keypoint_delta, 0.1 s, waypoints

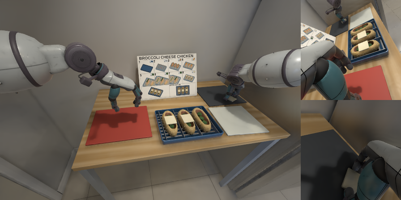R 565 494 658, 1 100 1, 86 -1 51, 28, tips 24 24 136, 24 92 136, 9 54 87. L -106 339 395, -1 100 -1, -90 -1 -43, 67, tips 22 -14 153, 30 -101 155, 6 -102 155. Base. Camera 1368, 0 61 79, 100 0 0

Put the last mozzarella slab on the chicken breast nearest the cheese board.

R500498500504501502496501498t500502500i501498499m500500499 L501500500495499498503500502t500500500i500501500m500499500 B500500500
